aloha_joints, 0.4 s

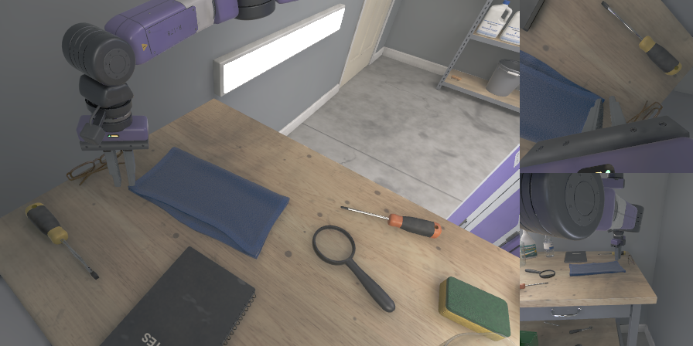R joints -54 80 -87 39 -101 77 -48, 524 698 37, 4 12 -99, 61 79 12, 16. Torso joints 485. Camera 81 865 499, 37 -58 -72, -79 -60 8
[-0.947, 1.394, -1.525, 0.688, -1.768, 1.346, -0.839, 0.14, 0.485]

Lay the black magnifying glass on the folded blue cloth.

[-0.866, 1.419, -1.503, 1.044, -1.799, 1.464, -0.654, 0.38, 0.486]
